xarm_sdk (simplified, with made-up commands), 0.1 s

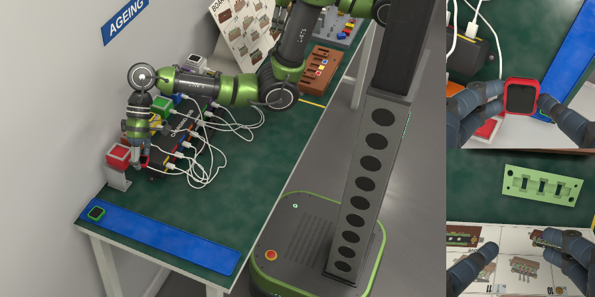R 336 -288 157, 8 1 -100, -15 99 0, 46, tips 0 -32 146, 12 31 147, -12 31 147. L 438 480 165, 5 2 -100, -32 95 0, 33, tips 0 25 145, 12 -25 147, -12 -25 147. Base. Camera -214 1330 1292, 30 -63 -72, -90 -43 0
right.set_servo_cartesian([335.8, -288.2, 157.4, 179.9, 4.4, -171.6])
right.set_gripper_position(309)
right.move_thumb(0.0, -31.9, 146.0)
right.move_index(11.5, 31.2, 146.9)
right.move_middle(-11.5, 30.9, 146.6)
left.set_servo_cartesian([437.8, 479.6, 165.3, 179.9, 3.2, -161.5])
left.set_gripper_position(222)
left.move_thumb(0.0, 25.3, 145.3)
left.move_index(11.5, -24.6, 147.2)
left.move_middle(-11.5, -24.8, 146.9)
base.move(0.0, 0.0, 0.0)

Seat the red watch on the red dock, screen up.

right.set_servo_cartesian([335.6, -288.1, 157.5, 179.9, 4.4, -171.6])
right.set_gripper_position(307)
right.move_thumb(0.0, -31.7, 146.0)
right.move_index(11.5, 31.0, 146.9)
right.move_middle(-11.5, 30.2, 146.5)
left.set_servo_cartesian([500.7, 459.4, 170.7, 180.5, 3.2, -175.4])
left.set_gripper_position(121)
left.move_thumb(0.0, 19.1, 143.4)
left.move_index(11.5, -19.4, 145.6)
left.move_middle(-11.5, -20.0, 145.7)
base.move(0.2, -0.1, 0.0)
